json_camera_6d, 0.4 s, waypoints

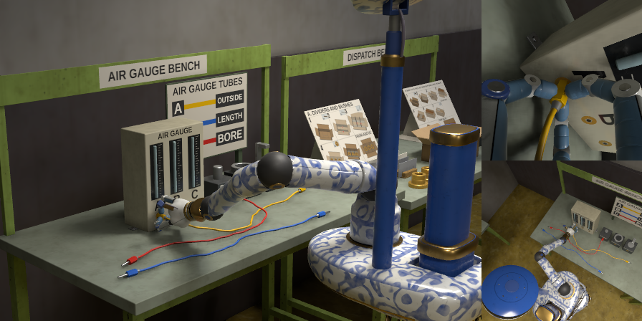R -253 178 2297, -68 16 72, 48 -64 60, 12, tips 0 -14 131, 12 6 131, -12 6 131. Base. Camera 1671, 0 -97 -26
{"arm": {"position": [-0.253, 0.178, 2.297], "rotation": [-0.554, -0.749, -0.364, 0.479, -0.644, 0.596], "gripper": 0.012, "thumb": [0.000, -0.014, 0.131], "index": [0.012, 0.006, 0.131], "middle": [-0.012, 0.006, 0.131]}, "base": [0.000, 0.000, 0.000]}

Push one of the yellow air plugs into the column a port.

{"arm": {"position": [-0.252, 0.179, 2.295], "rotation": [-0.558, -0.748, -0.359, 0.478, -0.643, 0.598], "gripper": 0.000, "thumb": [0.000, -0.015, 0.132], "index": [0.012, 0.007, 0.133], "middle": [-0.011, 0.007, 0.132]}, "base": [0.000, 0.000, 0.000]}
